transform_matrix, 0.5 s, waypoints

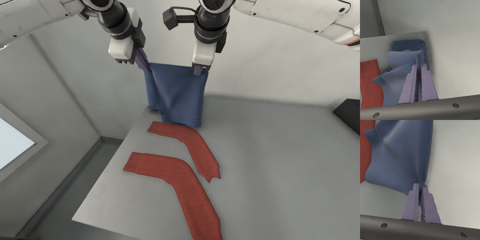R 599 -13 276, 65 5 -76, 76 -10 64, 7. L 615 186 276, 64 -3 -77, 76 -8 64, 7. Base. Head 6 43. Camera 153 8 441, 73 7 -68, 10 -100 0
right matrix: 0.047 0.760 0.649 0.599 0.993 -0.105 0.051 -0.013 0.107 0.642 -0.759 0.276; gripper: 0.007
left matrix: 0.077 0.764 0.640 0.615 0.997 -0.077 -0.028 0.186 0.028 0.640 -0.768 0.276; gripper: 0.007
base: 0.000 0.000 0.000
head: 0.099 0.750

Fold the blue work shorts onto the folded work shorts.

right matrix: 0.046 0.756 0.653 0.630 0.993 -0.106 0.053 -0.016 0.109 0.646 -0.756 0.229
left matrix: 0.093 0.753 0.651 0.648 0.996 -0.074 -0.056 0.183 0.006 0.653 -0.757 0.229; gripper: 0.005
head: 0.101 0.749
